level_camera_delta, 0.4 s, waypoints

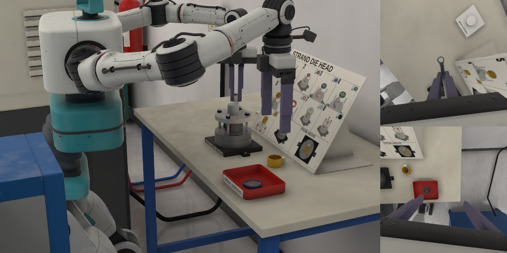R 197 481 1451, 0 100 0, 20 0 -98, 128. L 140 588 2004, -1 100 0, 100 1 -5, 12. Base. Camera 706, -1 32 95, 100 2 0

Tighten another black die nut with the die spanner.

R501500500 L516500498501516499488 B500500500
